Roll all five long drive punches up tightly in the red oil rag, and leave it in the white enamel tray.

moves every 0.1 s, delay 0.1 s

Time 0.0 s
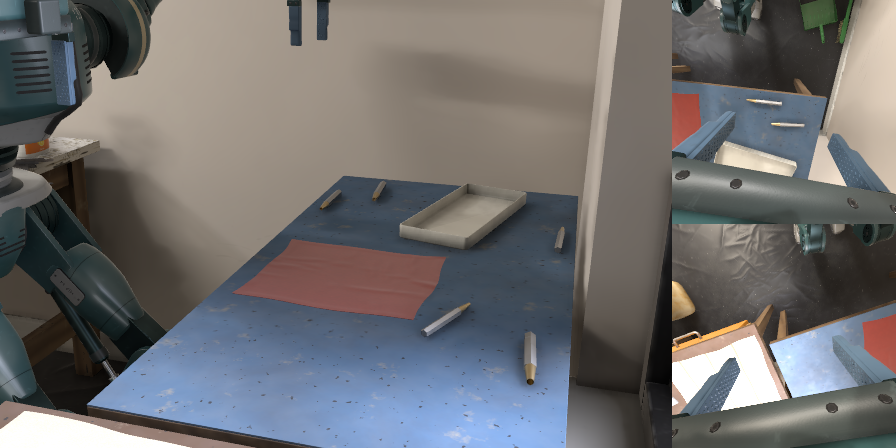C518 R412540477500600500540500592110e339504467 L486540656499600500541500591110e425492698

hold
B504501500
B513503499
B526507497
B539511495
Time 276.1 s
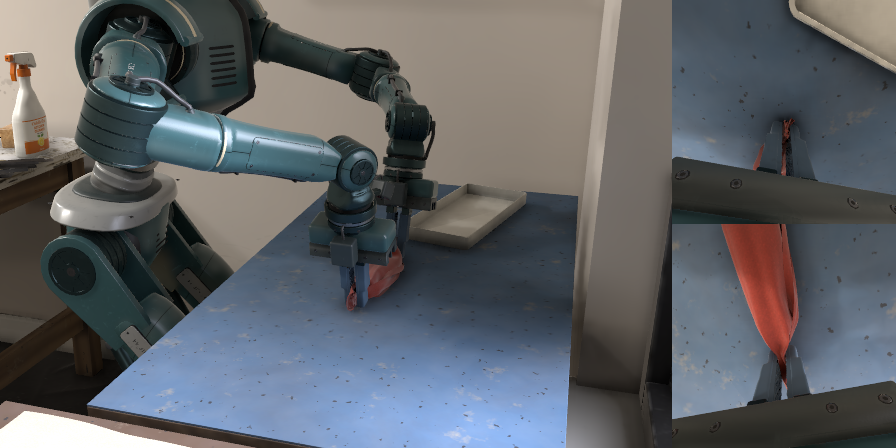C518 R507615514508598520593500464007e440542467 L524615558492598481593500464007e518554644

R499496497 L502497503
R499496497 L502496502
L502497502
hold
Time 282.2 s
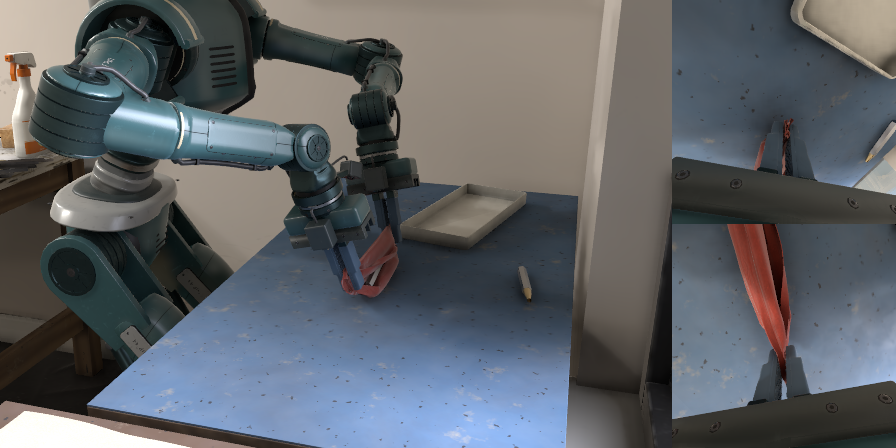C518 R506609514533594510589473463007e428539465 L523610559518594472591473468006e520550650

R499505503502499507500 L498506499503501507500
R499505503503499507500 L497505499503501507500
R499505503503499507500 L497505499503501507500
R499505502503500507500 L498505499502501507500
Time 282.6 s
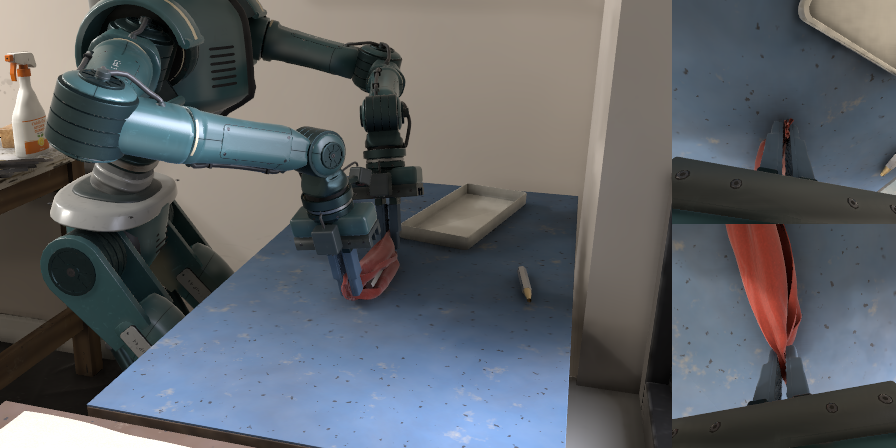C518 R505612515522596514592484464007e432540466 L522612559507597475593484466006e520551648

L499503500501500504500
R500501501 L499501500
hold
hold
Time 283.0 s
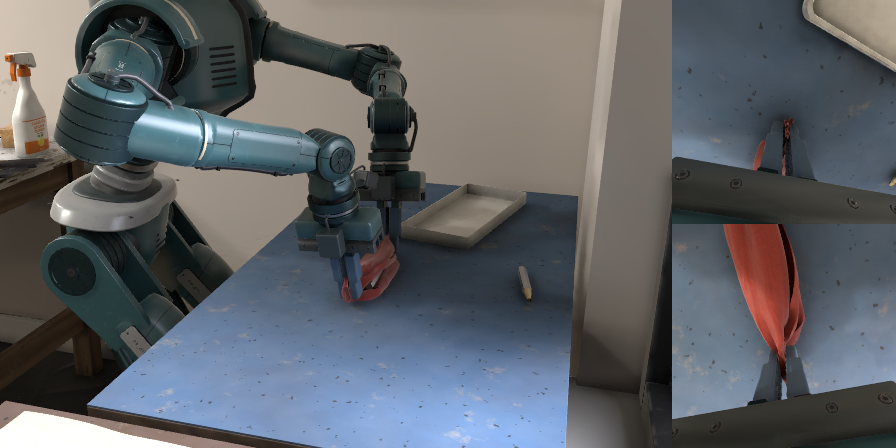C518 R505613515518597516592489463007e435541466 L522613559503597477593489466006e519552647

hold
hold
hold
hold
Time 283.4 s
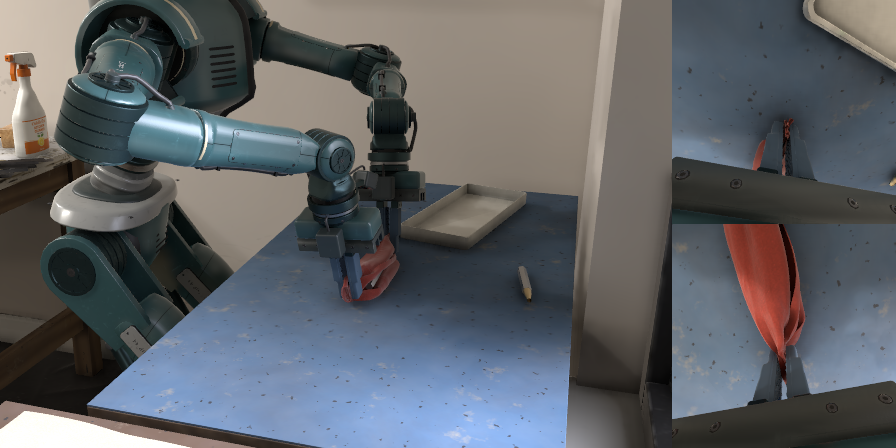C518 R505613516518597516592489463007e435541466 L522613559503597477593489466006e519553647

hold
hold
hold
hold
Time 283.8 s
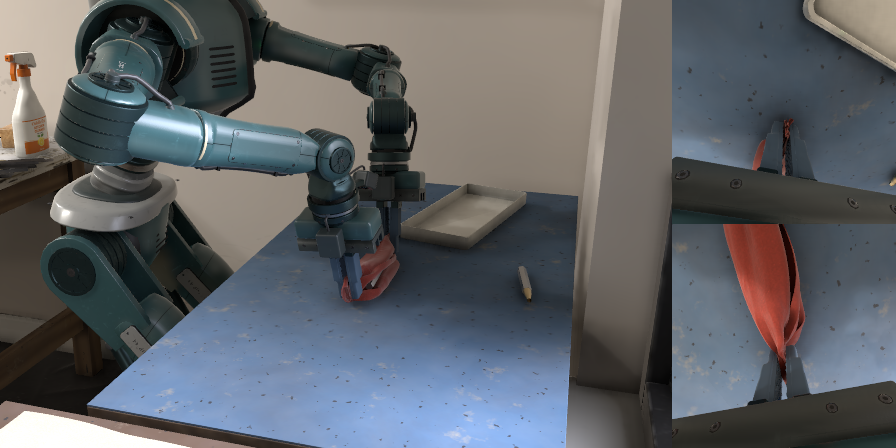C518 R505613516518597516592489463007e435541466 L522613559503597477593489466006e519552647

hold
hold
hold
hold
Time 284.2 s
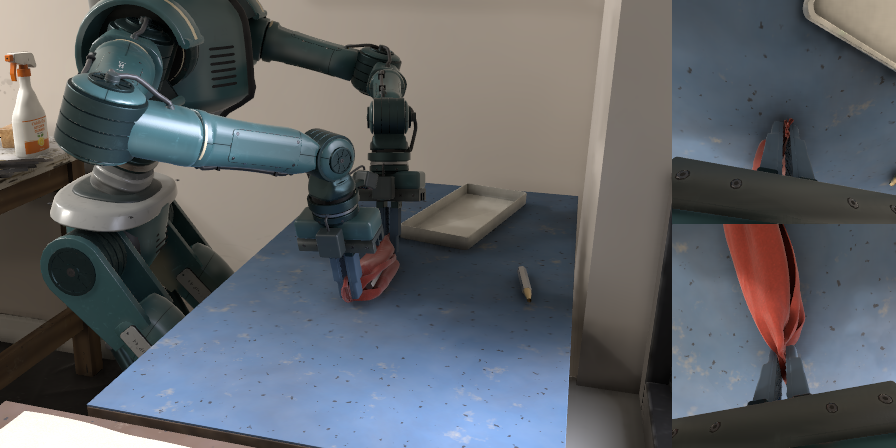C518 R505613516518597516592489463007e435541466 L522613559503597477593489466006e519552647

hold
hold
hold
hold
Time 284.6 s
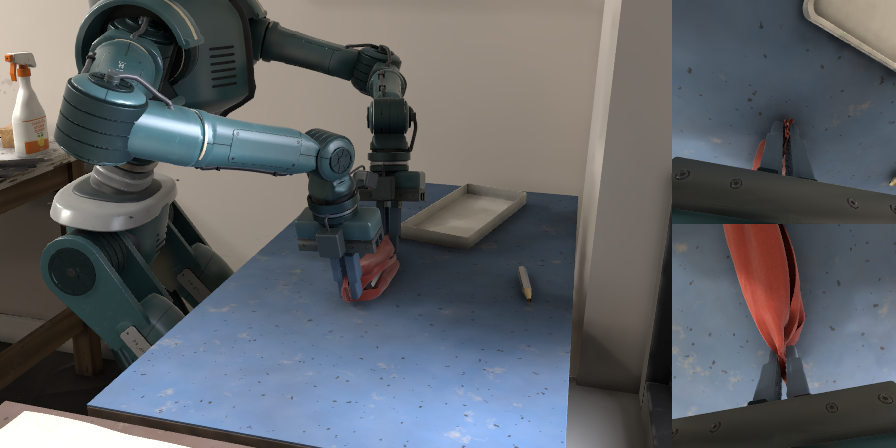C518 R505613515518597516592489463007e435541466 L522613559503597477593489466006e519552647

R500500500500499501507 L500500500500500501510
R500499500 L500499500501500501509
R500498500501500502515 L500499500501500502513
R499497500501500502500 L500497500501501502500
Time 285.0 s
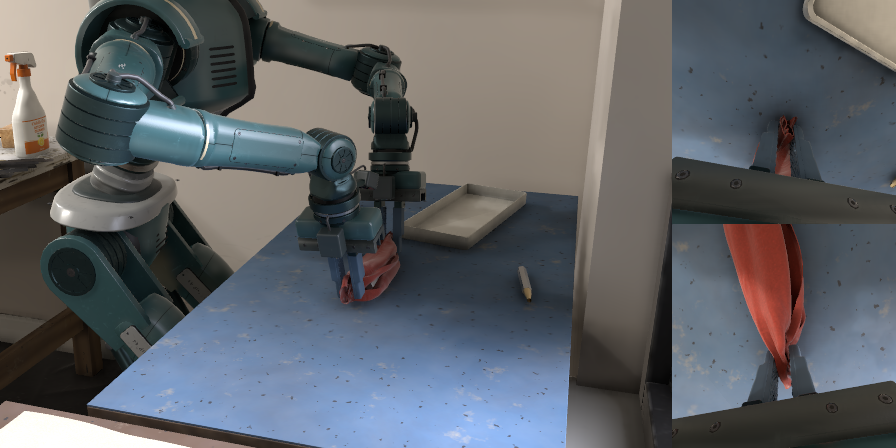C518 R505613515517597516593490464018e435541466 L522613559502597477593490466016e519552647

R500496499501500502500 L500496501501501502500
R500491498501500503500 L501490502501500503500
R499486497501500504500 L502485503501500503500
R499482496502499503500 L503482503501500504500e503487501
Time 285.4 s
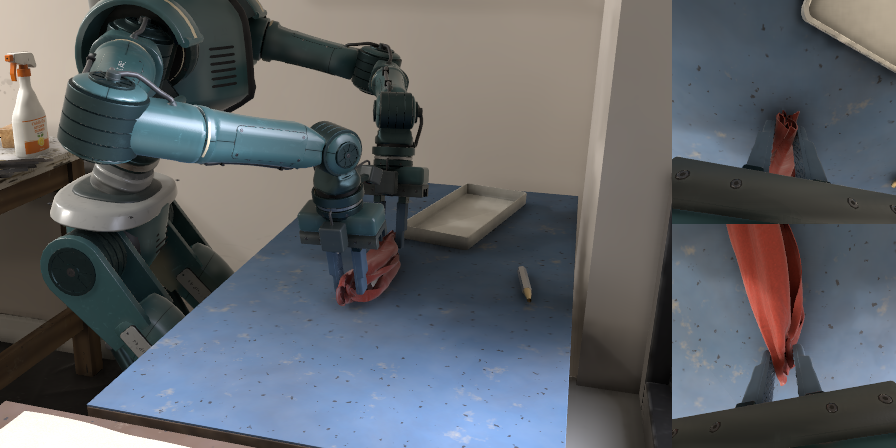C518 R505610515513598518593495464022e435540466 L522610559497598479594495465022e520552646

R500481495503499503508 L503481503500501504508e503488502
R503483495507500501500 L506483501495501505500
R507486496511500498500 L508486499490500506500
R510490497514500496500 L509491497487500506500
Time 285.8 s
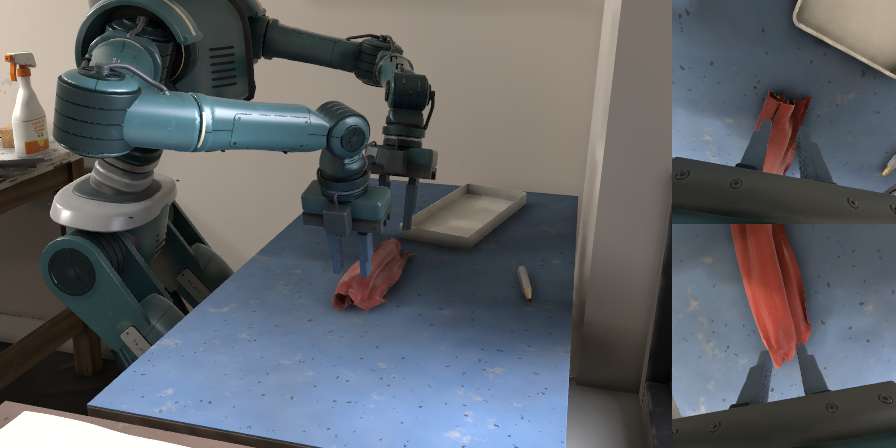C518 R505602513510596525593499464030e434539466 L524603560491596475593500464030e521548648

R510494497514500495500 L509493496487500505500
R507497498509500496500 L506497497491500503500
hold
hold
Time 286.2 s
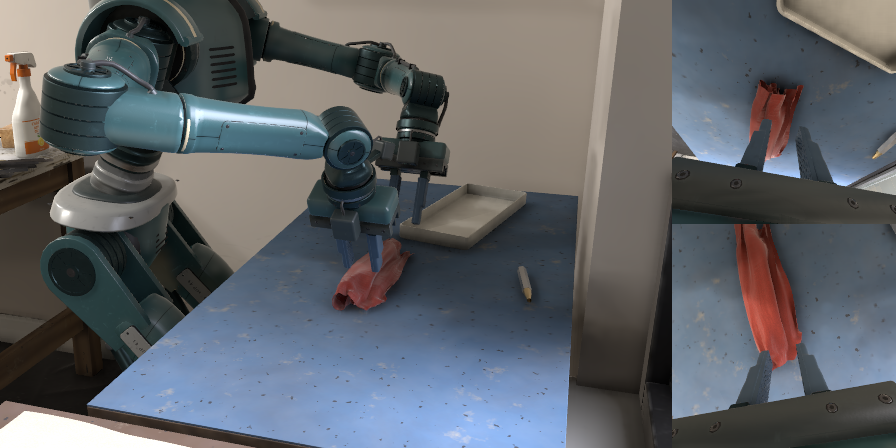C518 R509600512515590540594500465030e430538465 L526601559485591461593500464030e520552655

hold
R506509502504500499500 L507513498493499503497
R512517504509500497500e509504501 L512525495487499505500
R515521505510500496500e511504501 L512528496488500505500
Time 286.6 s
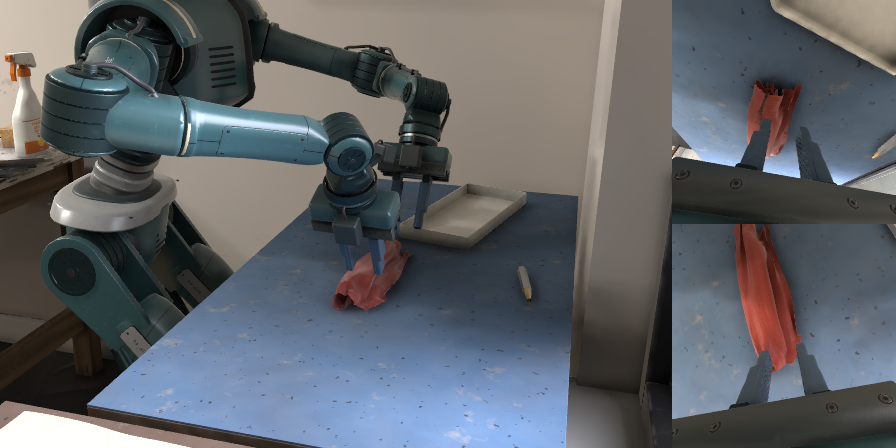C518 R510602513516588544594500465030e431538465 L528604558483588455593500464030e519554656

R514521504509500496500 L507523497493500502500
R509518502506500497500 L503520498
R504516501 L501518499499500500500
R500514501501500499500 L496511501
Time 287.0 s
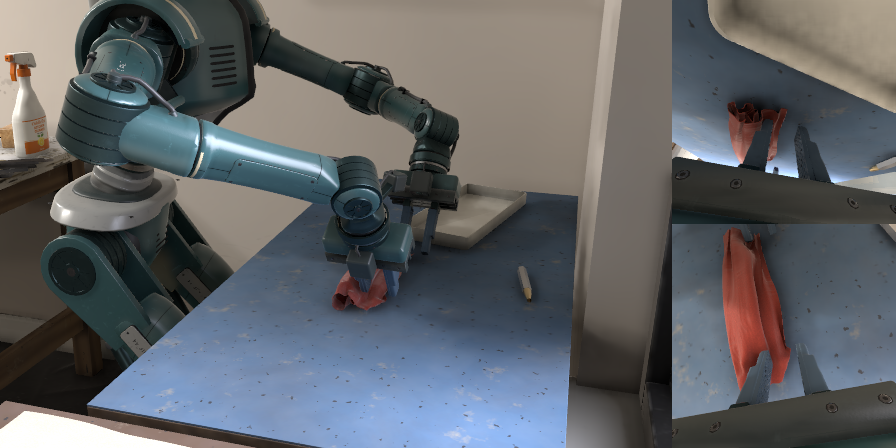C518 R515610514520582553594500465030e435541466 L530614557479582447593500464027e516563657

R499513501 L493503503500500500473
R496508501 L490503504
R493503502500500500470 L491503504
R491503503
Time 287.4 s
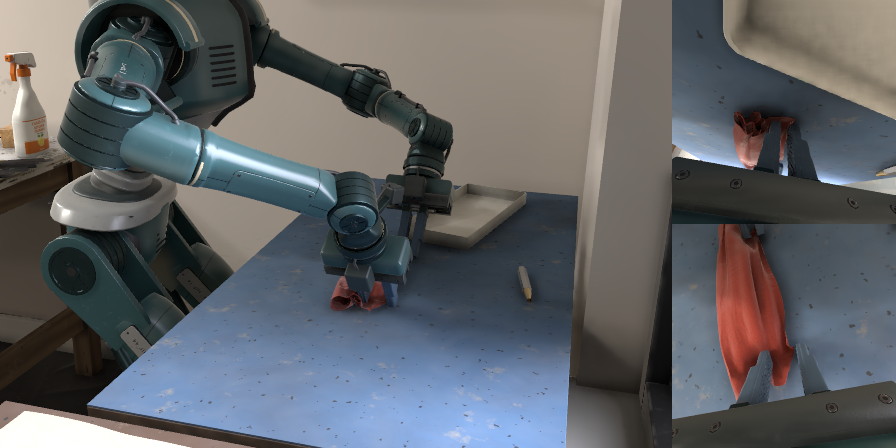C518 R515614515521581554594499465030e436542466 L528615558479582446593500464006e515565659

R491502504
R494502502 L499503501
hold
R499502500
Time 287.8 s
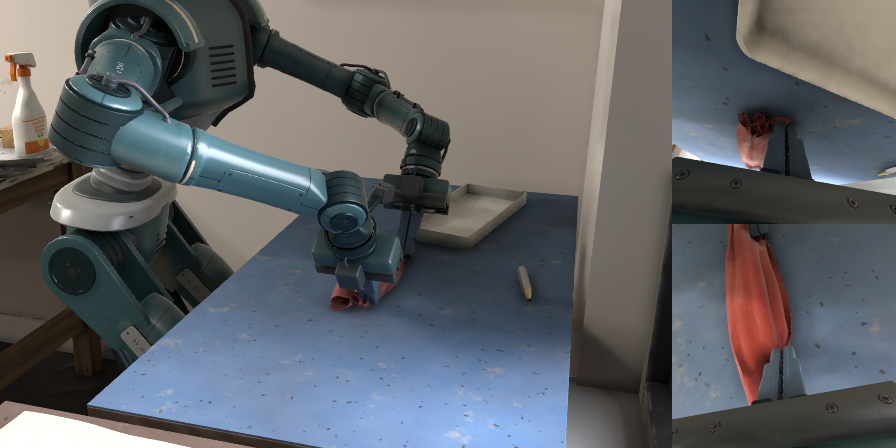C518 R512614516521581554594500465002e433541466 L527615558480582446593500464002e515565660

hold
hold
hold
hold
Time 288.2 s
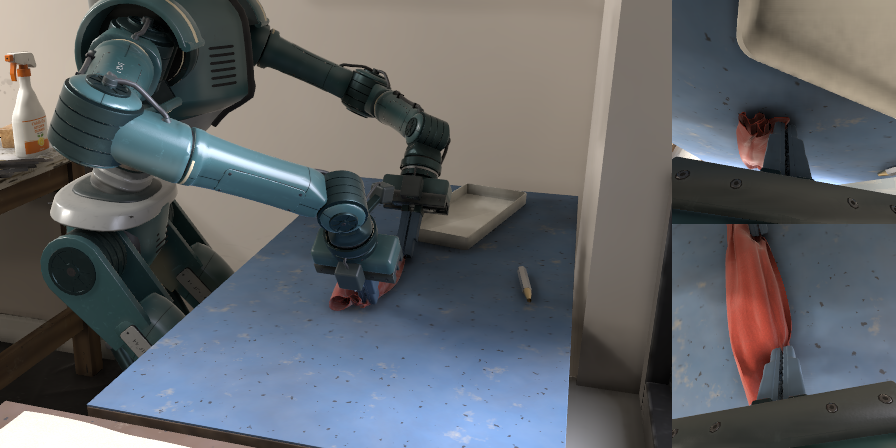C518 R512614516521581554594499465002e433541466 L527615558480582446593500464002e515565660

hold
hold
hold
hold
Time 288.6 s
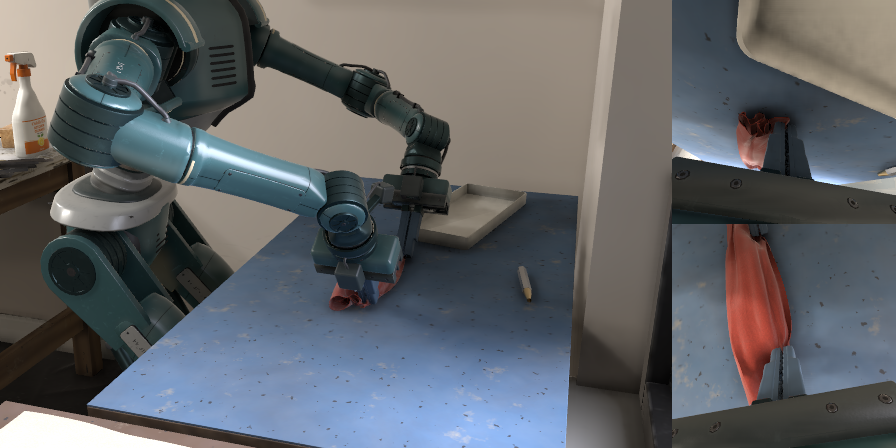C518 R512614516521581554594499465002e433541466 L527615558480582446593500464002e515565660

hold
hold
hold
hold
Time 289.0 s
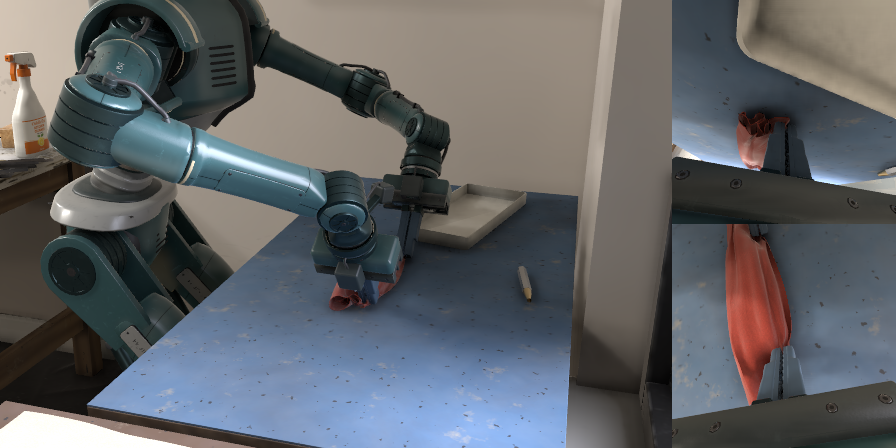C518 R512614516521581554594499465002e433541466 L527615558480582446593500464002e515565660

R499497500 L499497501
R499492500 L499492501
R499487500 L500487500
R498486500 L500485500
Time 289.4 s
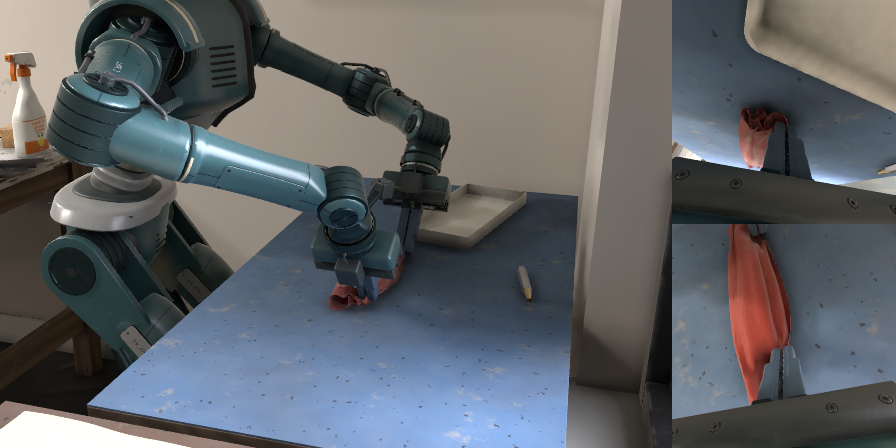C518 R512612516521582554594500465002e433541466 L527613558479582447593500464002e516565660

R497486501 L498485500
R495486502 L496486502
R492486504 L492486503e503491507
R489486505 L489486504
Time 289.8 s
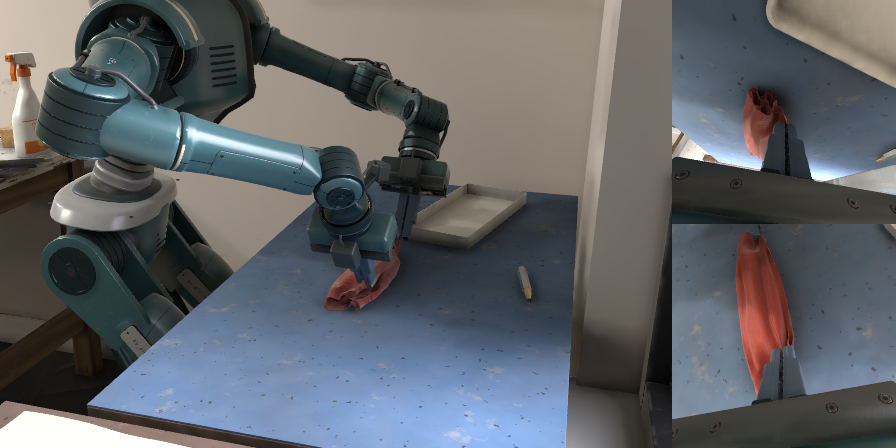C518 R510606516521582554594500465002e430539465 L526607559480582447593500464002e517562661

R487485505 L487485505
R487485505 L486485505
R488487505 L487486505
R489489505 L489489504
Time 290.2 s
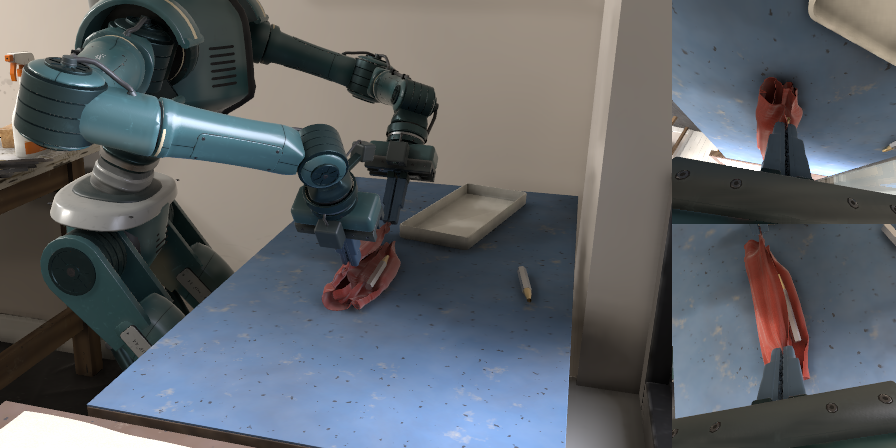C518 R504600519521582554594499465002e424537465 L520600561480582447593500464002e518559664

R493493503 L494494503
L498498501500500501500
hold
hold
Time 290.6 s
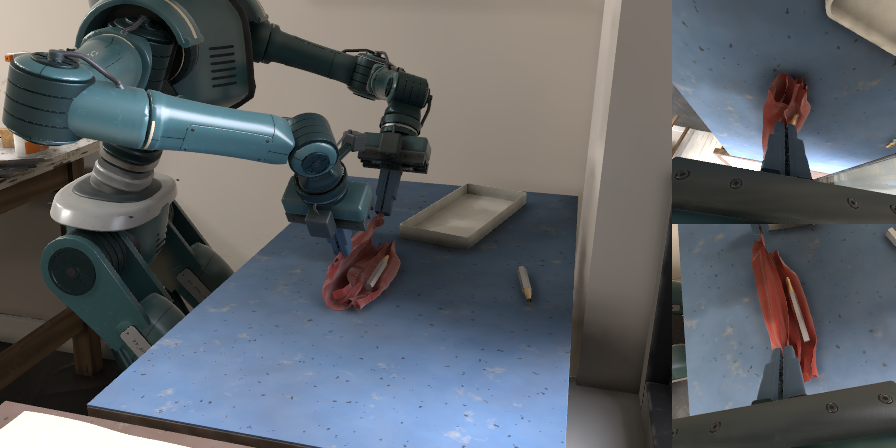C518 R502597520521582554594500465002e421535465 L518598562479582447593500464002e518558666

hold
hold
R489502504 L489503504
R478505509 L477505509
R470506512 L469506512
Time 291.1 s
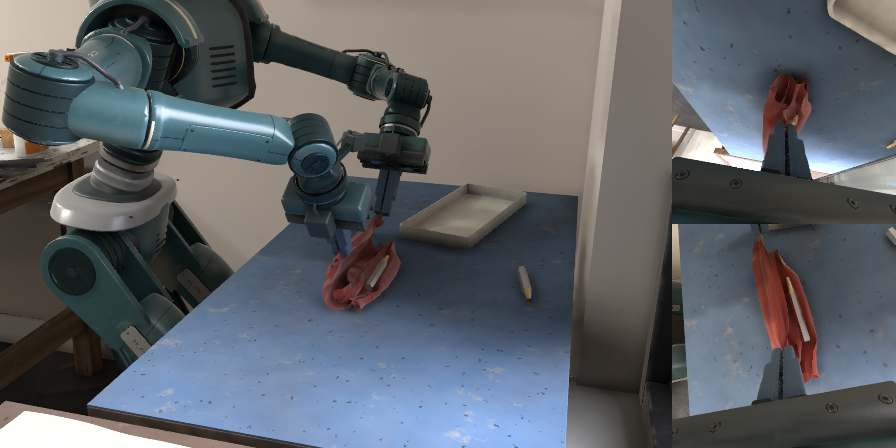C518 R501598520520582554594500465002e420535465 L517599562479582447593501464002e518558666

R469507512 L469506512
R471510511 L471509511
R475512510 L475513510
R479515509 L479516508e495508508
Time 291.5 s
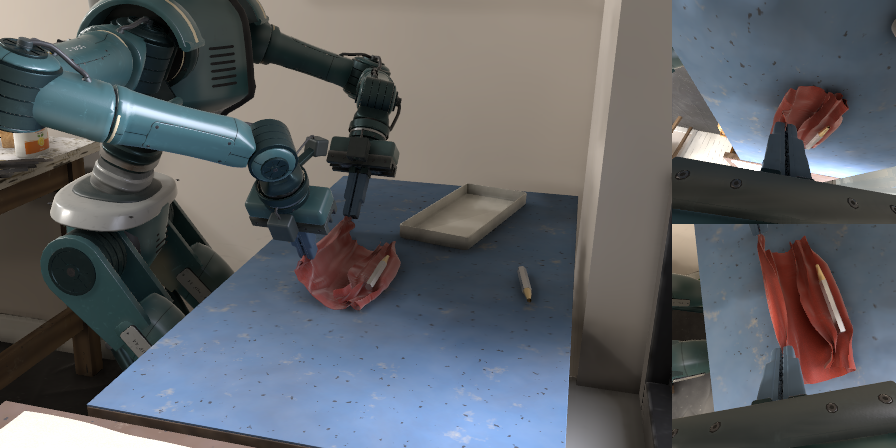C518 R488601525521582554594499465002e411532467 L504602567480582447593500465002e516561672

R481518508 L481518507e495507507
R483517506 L484517506
R485516505 L485516505
R488514504 L488514505
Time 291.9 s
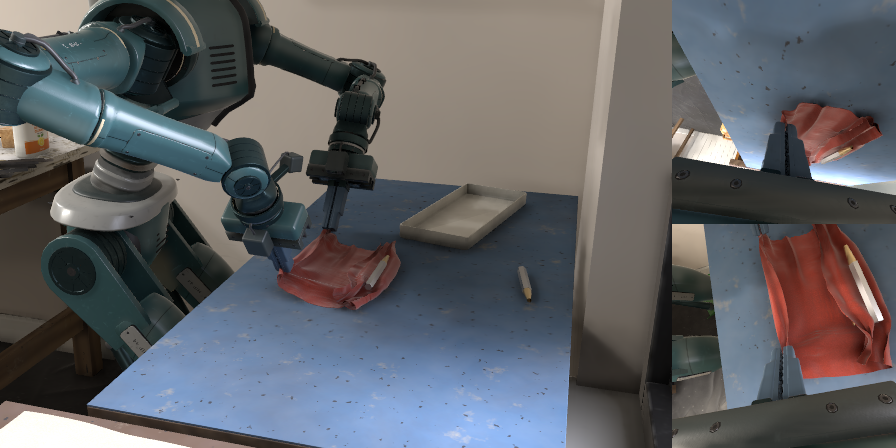C518 R480608528521582554594500465002e408530467 L496609570480582447593500464002e513564675

R491511503 L491511504
R495506502 L496506502
hold
L500501500
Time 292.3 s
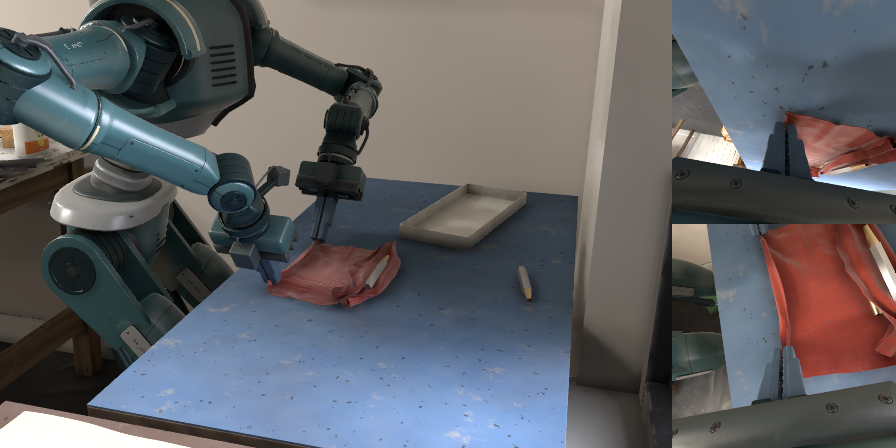C518 R476613529521582554594500465002e408530468 L492613571480582447593500464002e512567676

R500500500
hold
hold
R500500500500500500510 L500500500500500500510
R500501500500500500509 L500500500500500500509
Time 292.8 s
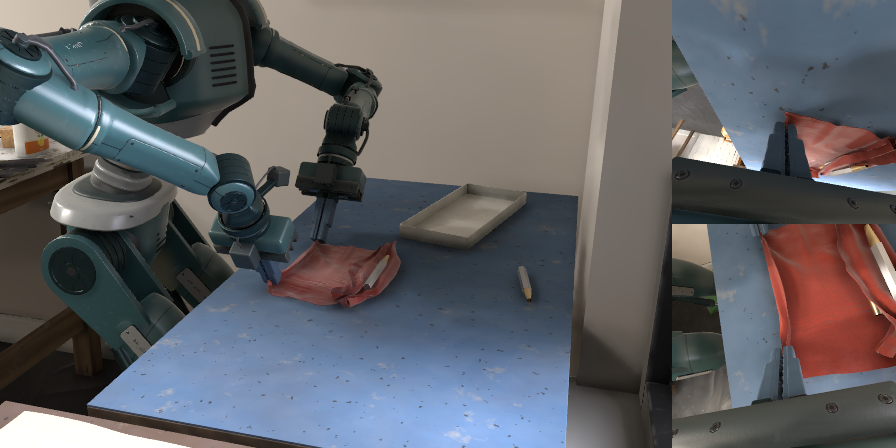C518 R476613529521582554594500465002e408530468 L492614571480582447593500464002e512567676

hold
hold
R499500500500500500503 L499501500500500500503
R496500501 L496501501
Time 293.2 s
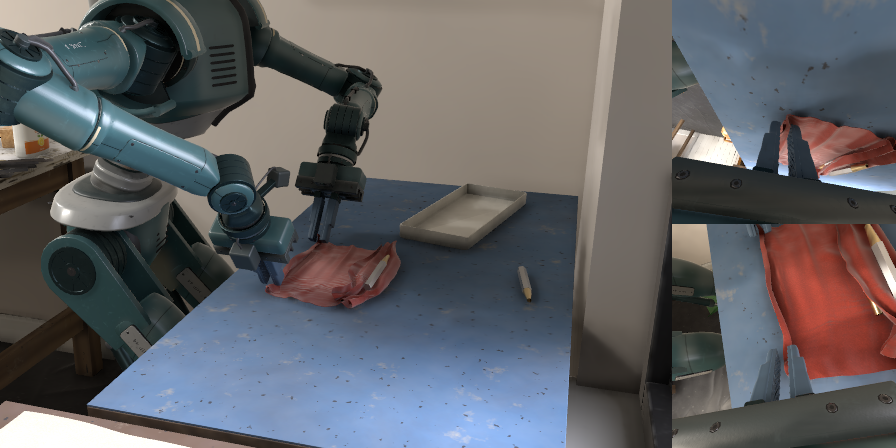C518 R476613529521582554594500465011e408530467 L492614571480582447593500464011e512567676

R493500503e495501502 L492501503
R490500504 L490500504
R491494504 L491494505
R493484503 L495483505
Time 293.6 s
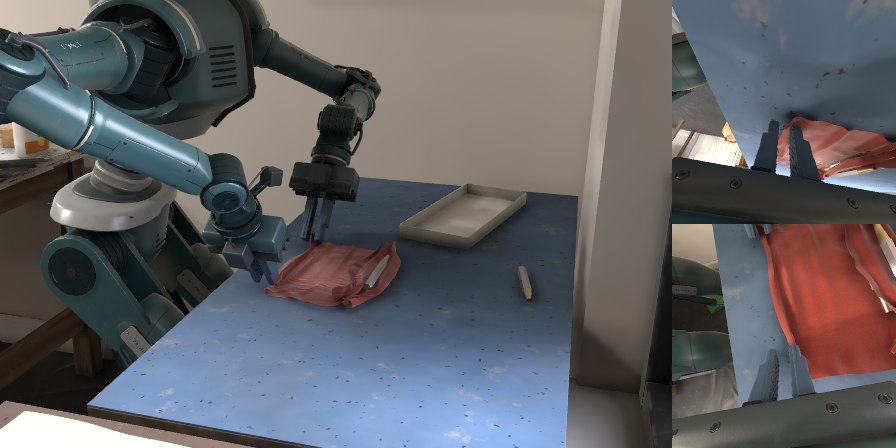C518 R473613531521582554594500465014e406529468 L489614573480582447593500464014e511568677

R502478503498500501514 L505478508500500500516
R513479505494500503500 L518479513
R525486508488500506500 L533483519
R536492509483500507500 L547486525
